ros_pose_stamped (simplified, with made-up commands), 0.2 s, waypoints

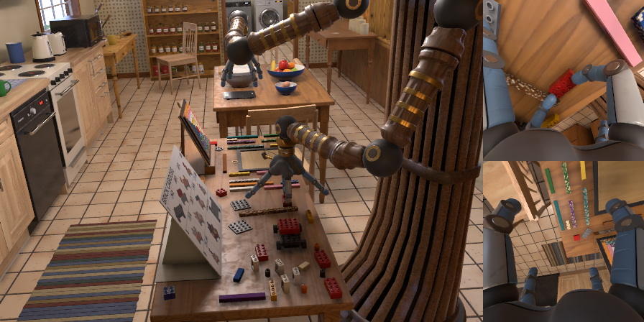R 259 -852 1074, 0 0 -100, 98 18 0, 195, tips 0 -110 179, 109 0 179, 0 109 179, -109 0 179. L 400 -157 781, 0 0 -100, -41 -91 0, 50, tips 0 35 164, 144 0 159, 0 -35 164, -146 0 157. Base. Camera 1150 1199 1598, -36 -85 -39, -91 41 -4
right_pose: {position: {x: 0.2592, y: -0.8521, z: 1.0743}, orientation: {x: 0.642, y: 0.767, z: -0.001, w: 0.001}}
right_gripper: {position: 0.1954}
right_thumb: {thumb_x: 0.0000, thumb_y: -0.1096, thumb_z: 0.1789}
right_index: {index_x: 0.1094, index_y: 0.0000, index_z: 0.1790}
right_middle: {middle_x: 0.0000, middle_y: 0.1095, middle_z: 0.1790}
right_ring: {ring_x: -0.1094, ring_y: 0.0000, ring_z: 0.1790}
left_pose: {position: {x: 0.3998, y: -0.1567, z: 0.7815}, orientation: {x: 0.978, y: -0.208, z: 0.001, w: 0.001}}
left_gripper: {position: 0.0499}
left_thumb: {thumb_x: 0.0000, thumb_y: 0.0346, thumb_z: 0.1641}
left_index: {index_x: 0.1445, index_y: 0.0000, index_z: 0.1590}
left_middle: {middle_x: 0.0001, middle_y: -0.0348, middle_z: 0.1644}
left_ring: {ring_x: -0.1462, ring_y: 0.0000, ring_z: 0.1572}
base: {forward: 0.0000, left: 0.0000, turn_left: 0.000}

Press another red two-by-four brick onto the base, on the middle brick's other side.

right_pose: {position: {x: 0.2593, y: -0.8523, z: 1.0740}, orientation: {x: 0.642, y: 0.767, z: -0.001, w: 0.000}}
right_middle: {middle_x: 0.0000, middle_y: 0.1094, middle_z: 0.1790}
left_pose: {position: {x: 0.3996, y: -0.1560, z: 0.7787}, orientation: {x: 0.978, y: -0.208, z: 0.000, w: 0.001}}
left_gripper: {position: 0.0418}
left_thumb: {thumb_x: 0.0000, thumb_y: 0.0326, thumb_z: 0.1631}
left_index: {index_x: 0.1458, index_y: 0.0000, index_z: 0.1573}
left_middle: {middle_x: 0.0001, middle_y: -0.0295, middle_z: 0.1630}
left_ring: {ring_x: -0.1466, ring_y: 0.0000, ring_z: 0.1573}
base: {forward: -0.0001, left: -0.0001, turn_left: 0.000}
